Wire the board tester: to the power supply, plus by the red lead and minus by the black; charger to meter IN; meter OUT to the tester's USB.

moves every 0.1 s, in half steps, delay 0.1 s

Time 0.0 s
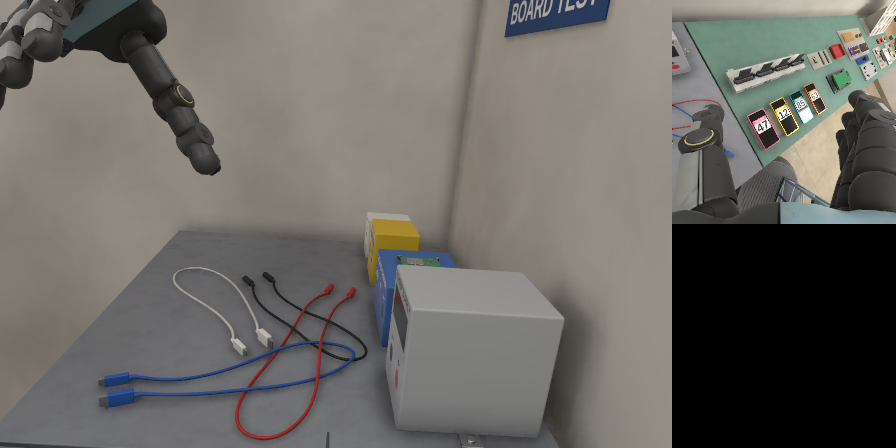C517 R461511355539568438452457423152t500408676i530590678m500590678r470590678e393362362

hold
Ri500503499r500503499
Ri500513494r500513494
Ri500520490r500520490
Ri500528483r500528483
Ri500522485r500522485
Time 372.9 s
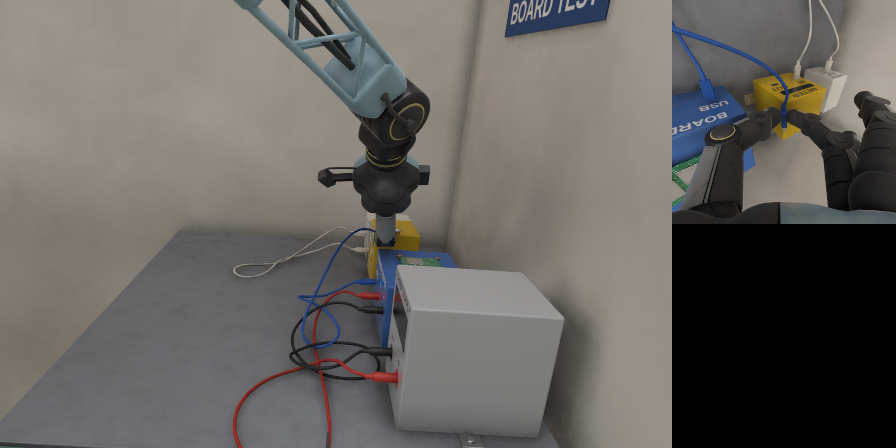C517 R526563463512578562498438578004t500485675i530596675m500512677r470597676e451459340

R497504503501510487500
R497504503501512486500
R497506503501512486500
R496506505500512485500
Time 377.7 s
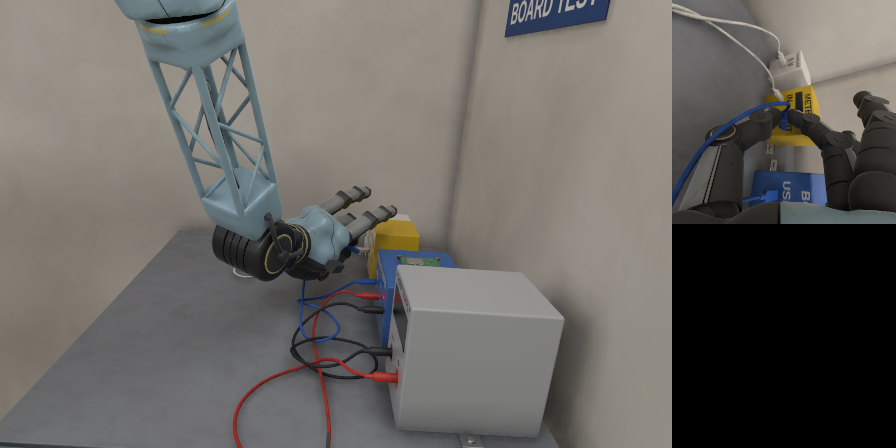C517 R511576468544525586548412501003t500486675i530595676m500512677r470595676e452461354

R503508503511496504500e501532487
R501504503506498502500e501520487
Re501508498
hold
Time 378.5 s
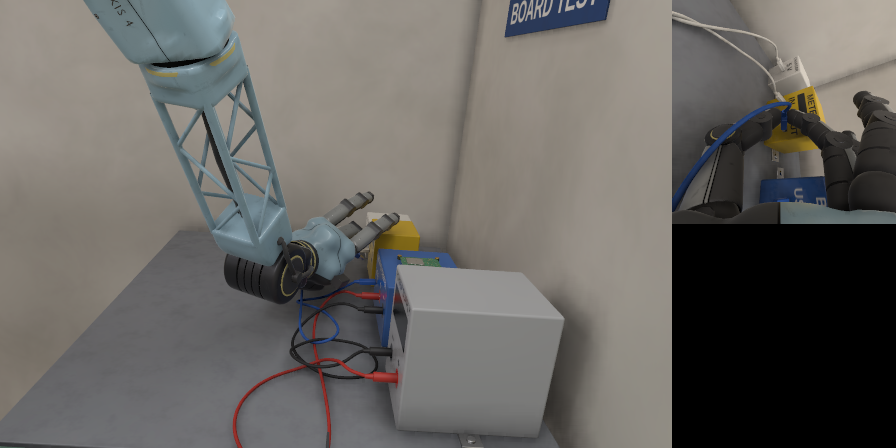C517 R512577468541520589550414497003t500486675i530595676m500512677r470595676e452465352

R510504506t500514494
R512504507
R510502506
hold
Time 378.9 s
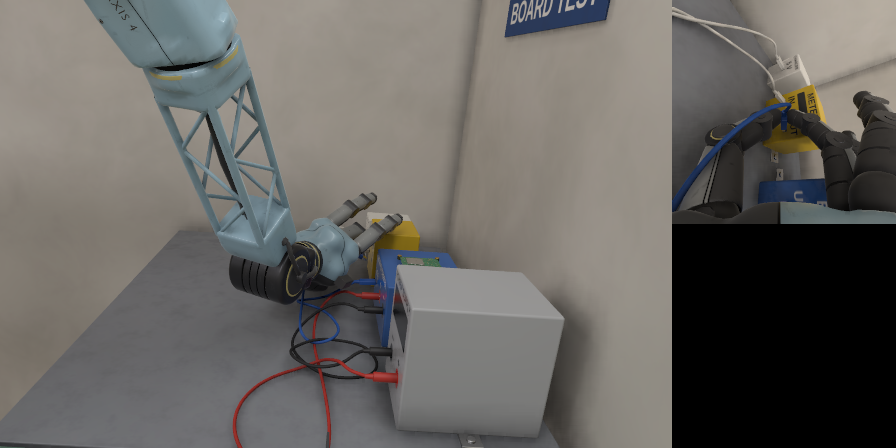C517 R514578469541520589550414497003t500486675i530595676m500512677r470595676e452467354

R501500503
hold
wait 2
R502500501
R503502503
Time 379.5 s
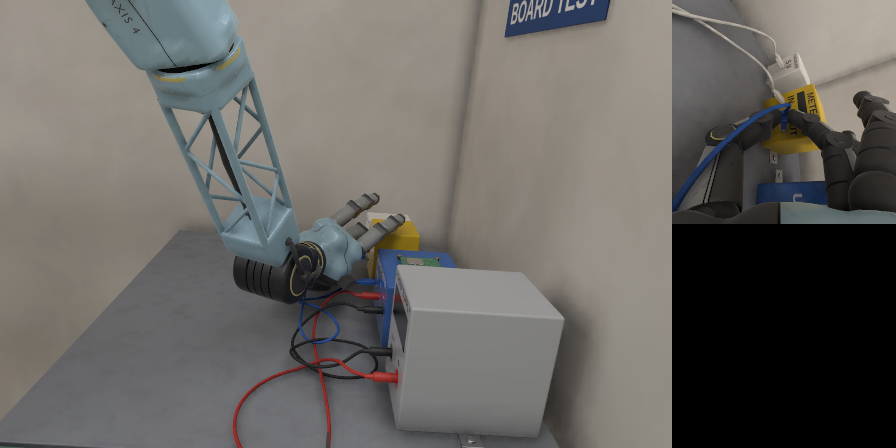C517 R514578470541520589550414497003t500486675i530595676m500512677r470595676e452467354

R503504503
R503502503
hold
hold
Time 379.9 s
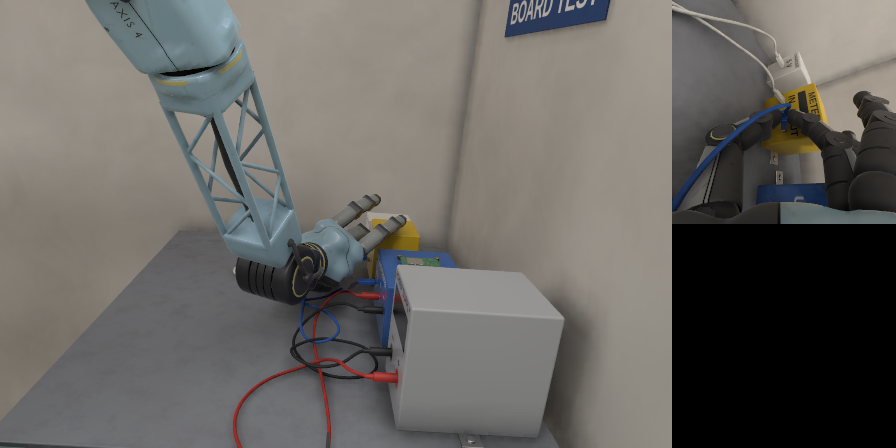C517 R515579470541520589550414497003t500486675i530595676m500512677r470595676e452468355

R500500500
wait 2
R502500501
R504500501
R504502501
hold
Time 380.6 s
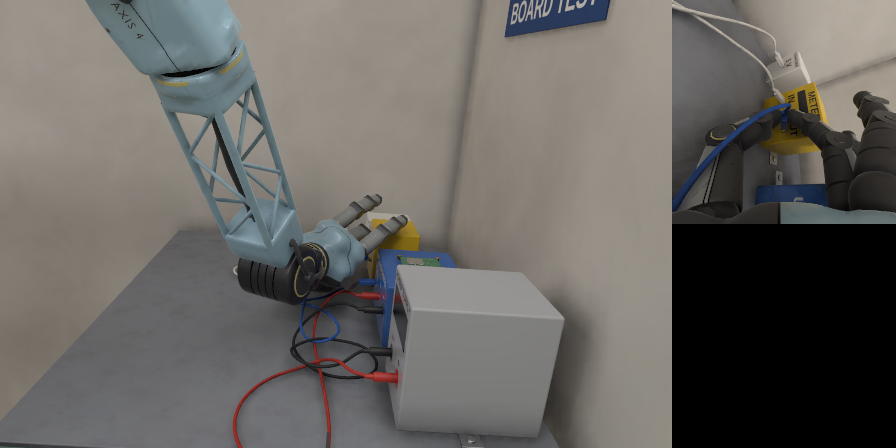C517 R516579471541520589550414497003t500486675i530595676m500512677r470595676e452468355

R504502501
R500500500
hold
hold
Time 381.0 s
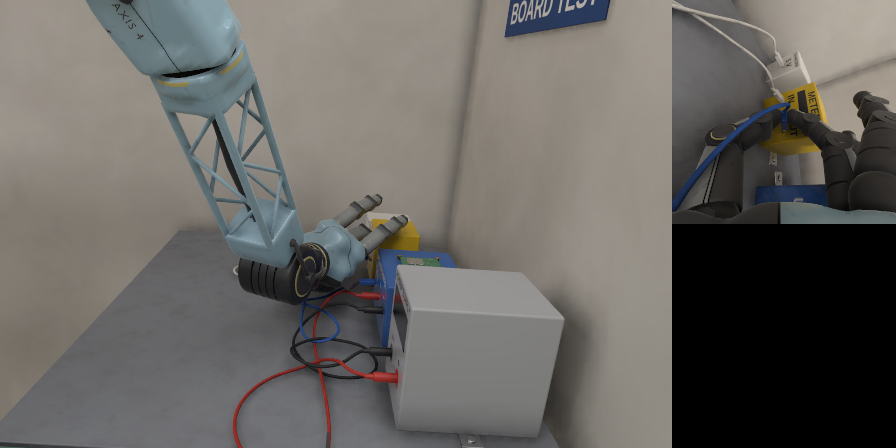C517 R516579471541520589550413497003t500486675i530595676m500512677r470595676e452468355

hold
hold
hold
R500502500
R502502501
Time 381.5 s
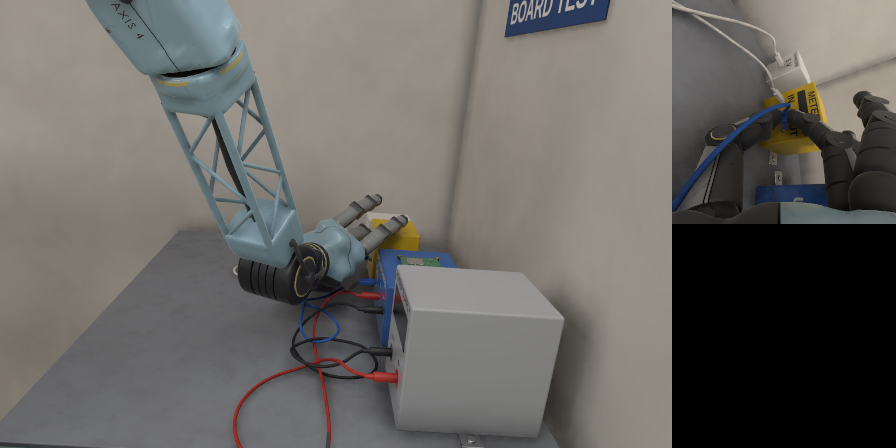C517 R516579471541520589550413497003t500486675i530595676m500512677r470595676e452468355

R502504501
hold
hold
hold
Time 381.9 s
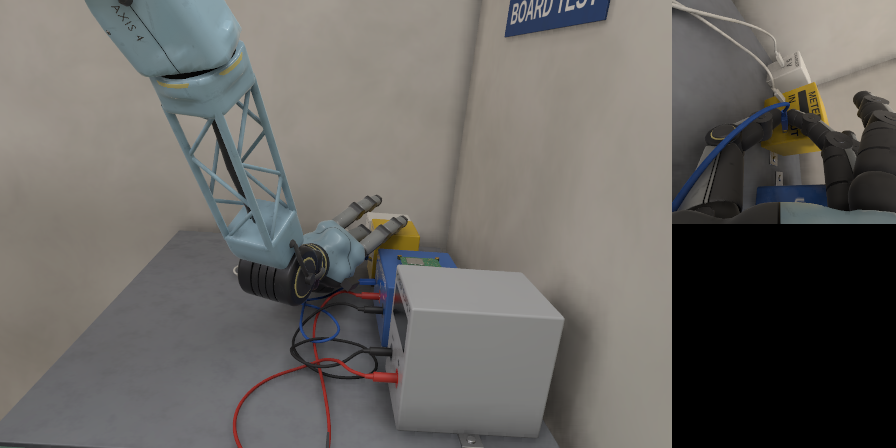C517 R516579471541520589550413497003t500486675i530595676m500512677r470595676e452468355

hold
R503502499496508500500
R503504499494514500500
R502504501491516501500
R501504498489516500500
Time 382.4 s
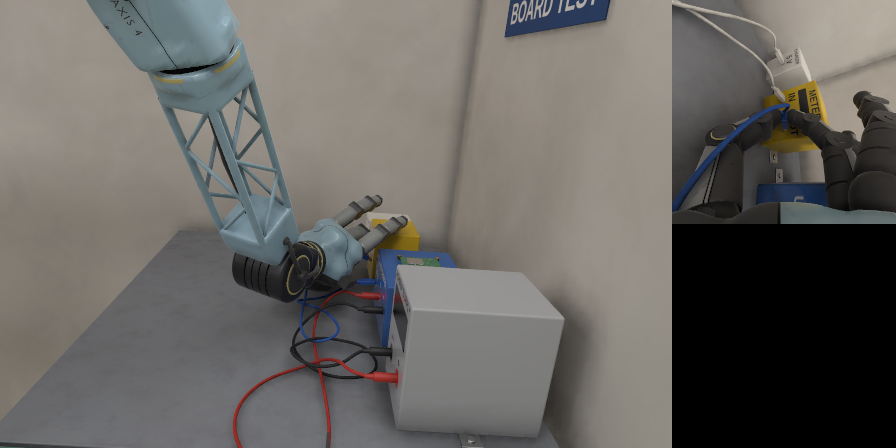C517 R516579471546523586550413496003t500486675i530595676m500512677r470595676e452466356

R501504498489518500500
R501506496491518501500
R501506498491518501500e498484521
R501506498489518500500
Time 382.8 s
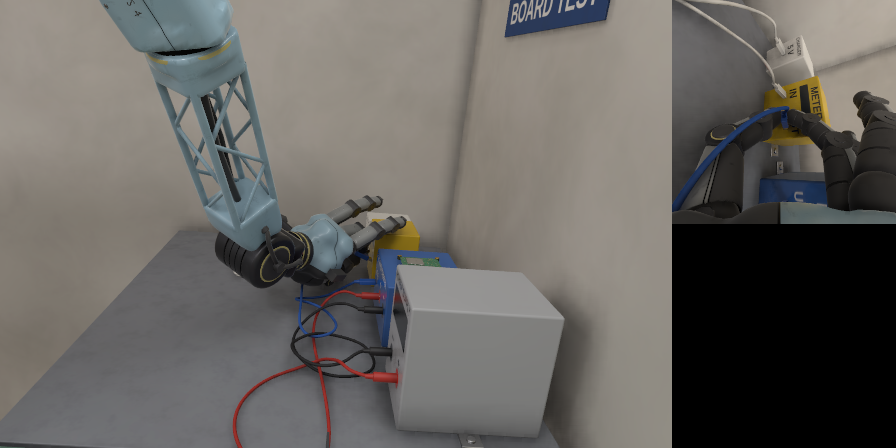C517 R515579471556528578549413496003t500486675i530595676m500512677r470595676e452462360

R500506500489518500500
R500506500489518500500
R502506501491516501500
R501506498491514501500
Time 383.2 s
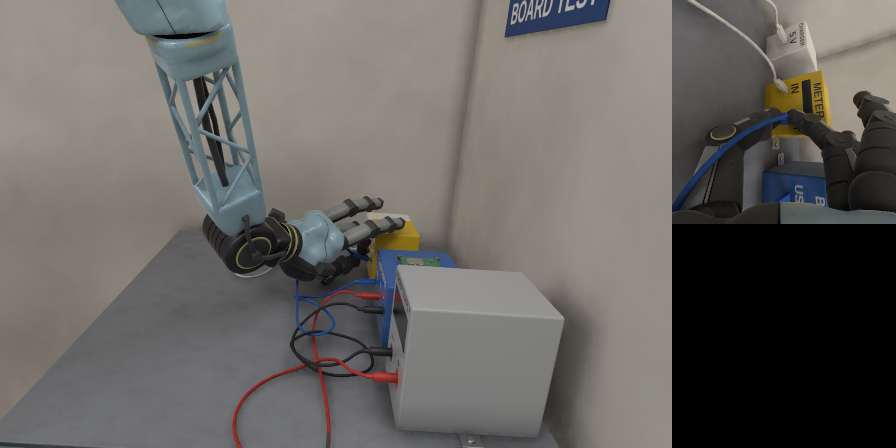C517 R515580471565533569548412496003t500486675i530595676m500512677r470595676e451458367

R501506496493510501500
hold
hold
R503506499495510502500
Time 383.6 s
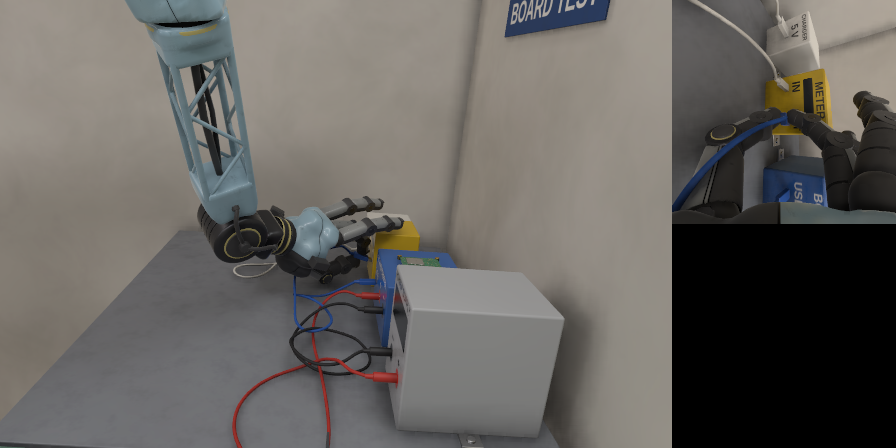C517 R515580471568535565548412497003t500486675i530595676m500512677r470595676e450456370

R502506501491518501500
R499506504487522499500
R499508504487522501500
R501508503487522501500
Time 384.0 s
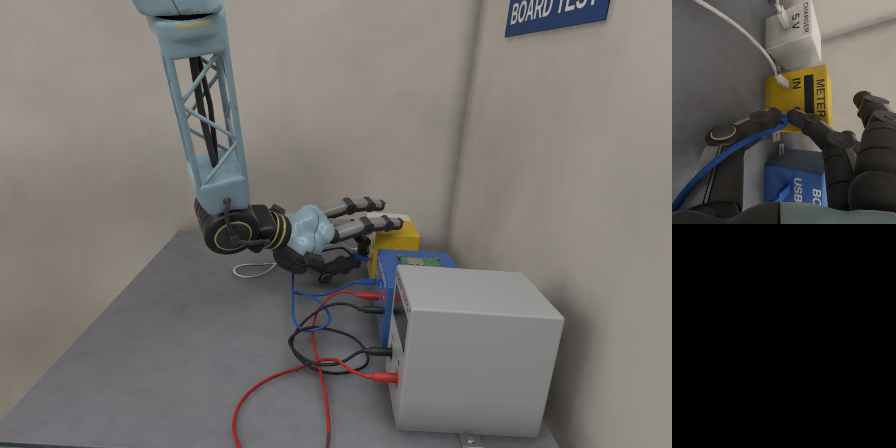C517 R515580471575538554547412497004t500486675i530595676m500513677r470595676e448452380

R501508503487524501500
R501510503487524501500
R501510503488522502500
R504510500490520503500
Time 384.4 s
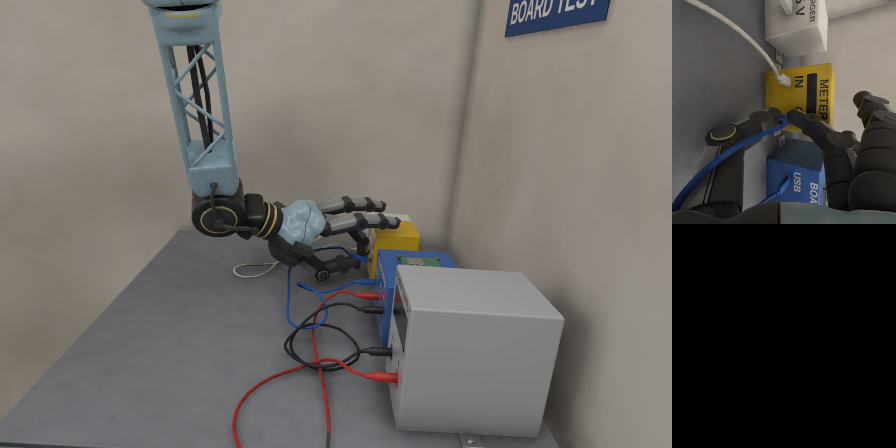C517 R515581472582542539547412497004t500486675i530595676m500513677r470595676e445451391

R504506501491516501500
hold
hold
hold
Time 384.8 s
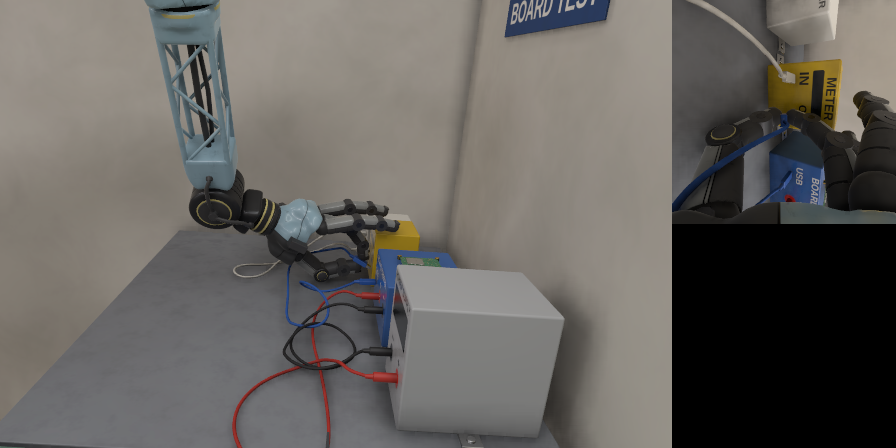C517 R515582472585544530547412497003t500486675i530595676m500512677r470595676e443451396

R500500500500502500500
hold
hold
hold
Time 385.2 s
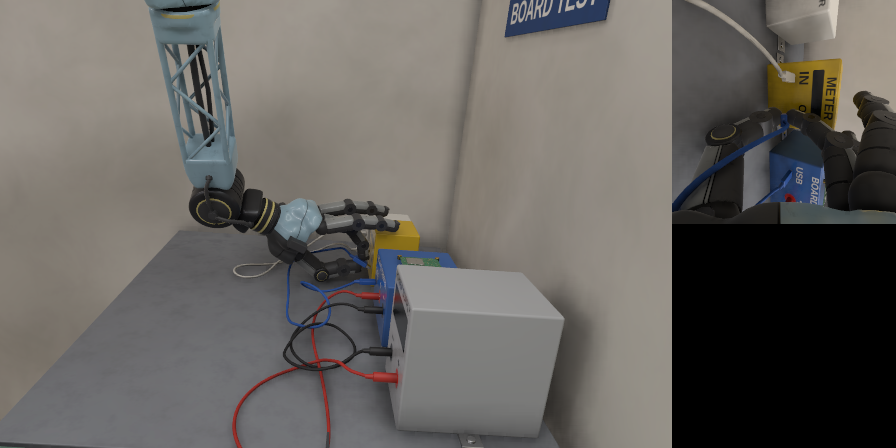C517 R515582472585544529547412497003t500486675i530595676m500512677r470595676e443451396

hold
hold
hold
hold
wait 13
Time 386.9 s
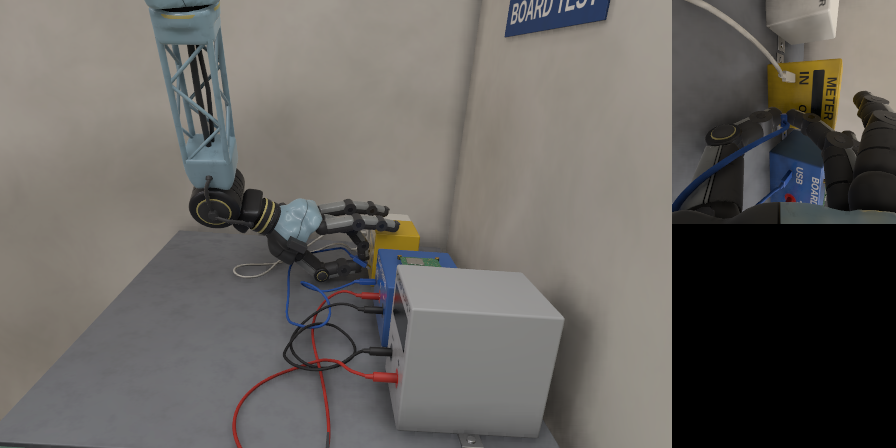C517 R515582472585544529547412497003t500486675i530595676m500512677r470595676e443451396

hold
hold
hold
hold
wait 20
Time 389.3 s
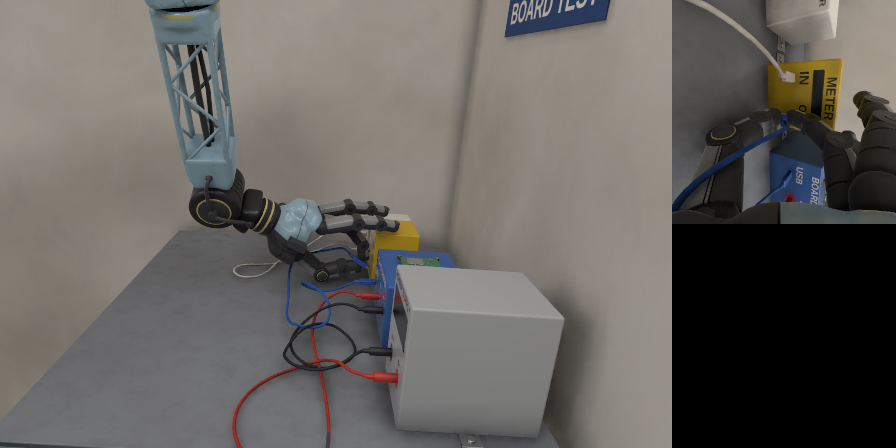C517 R515582472585544529547412497003t500486675i530595676m500512677r470595676e443451396

hold
hold
hold
hold
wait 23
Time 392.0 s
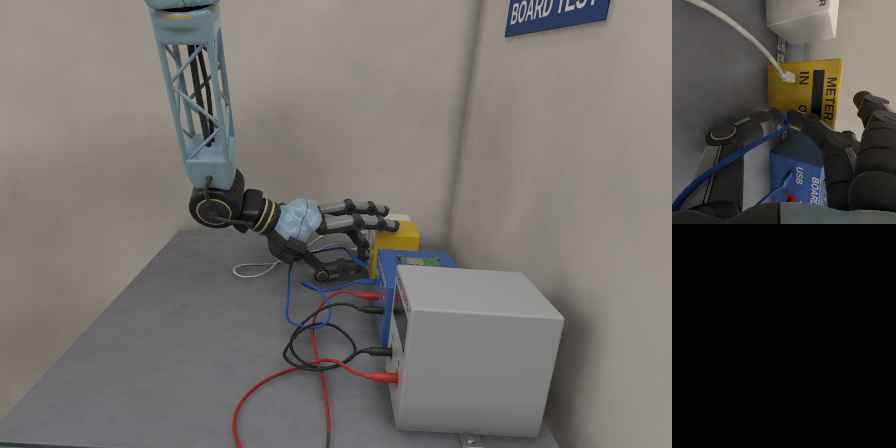C517 R515582472585544529547412497002t500486675i530595676m500512677r470595676e443451396

hold
hold
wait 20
R494496500
R489492500500498500500
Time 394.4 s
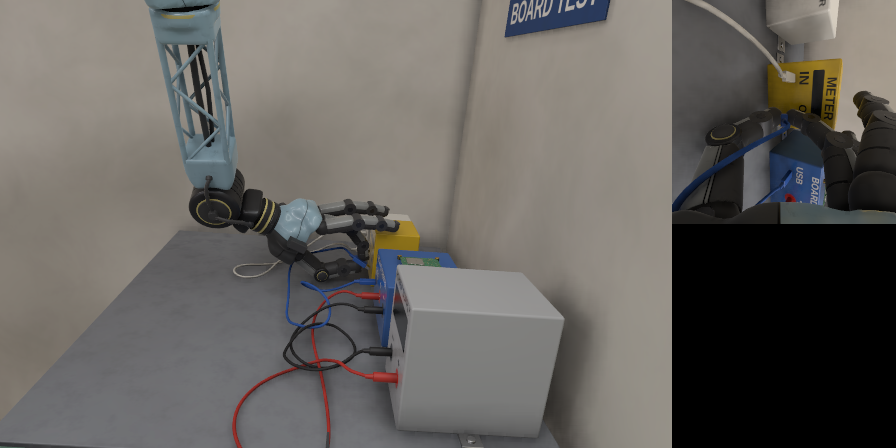C517 R515582472585544529547412497002t500486675i530595676m500512677r470595676e443450396

R491488501502496501500
R497488501506494500500
R503486503511492500500
R505486504511490500500e512500464
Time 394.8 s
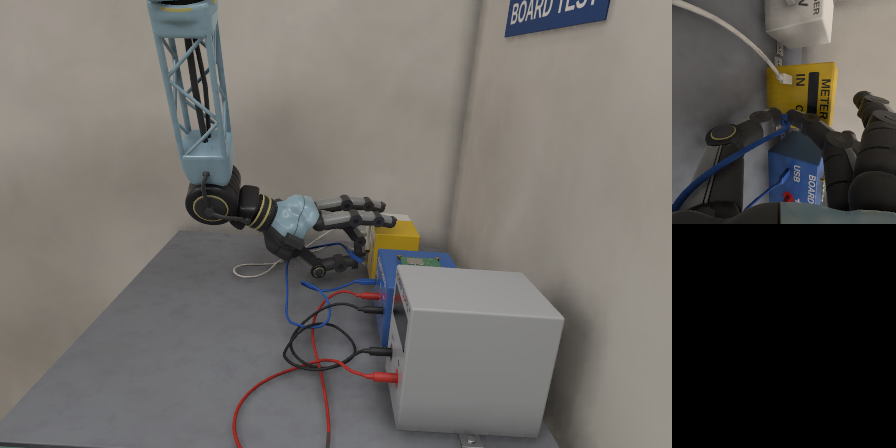C517 R514580472584543533547412496002t500486675i530595676m500512677r470595676e444449393

R503490503
hold
R499498502502498501500
hold
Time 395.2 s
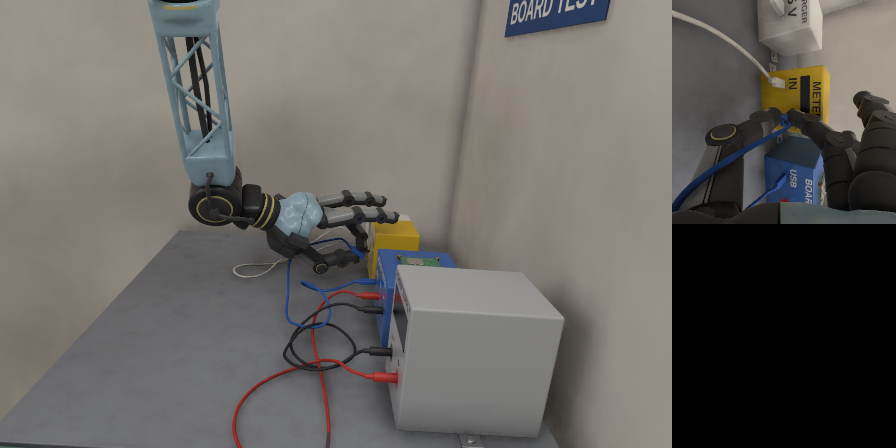C517 R514578473582542538547412495002t500486675i530595676m500512677r470595676e445449390

hold
hold
hold
hold
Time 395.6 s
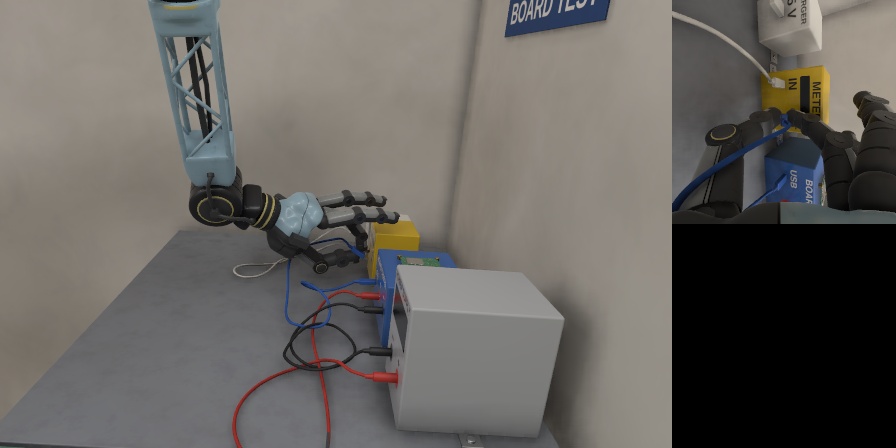C517 R514578473582542539548412494002t500486675i530595676m500512677r470595676e445449390

hold
hold
hold
hold
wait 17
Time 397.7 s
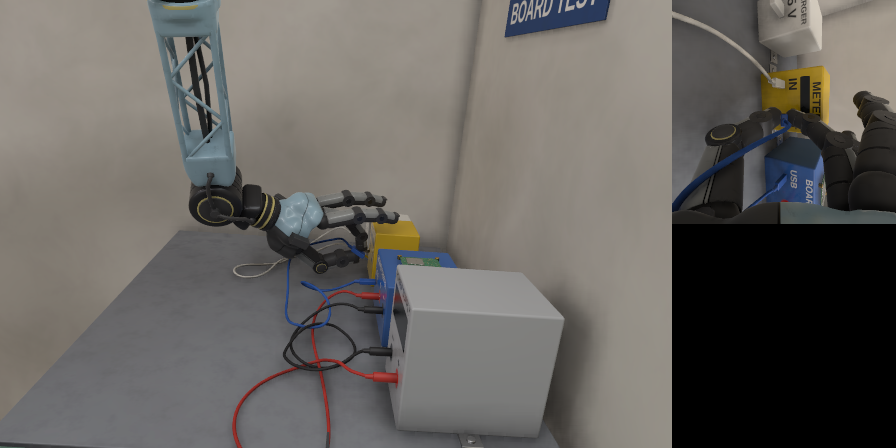C517 R514578473582542539548412494002t500486675i530595676m500511677r470595676e445449390

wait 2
R503502499
R503504497
R505504498
R505502498
R504502500
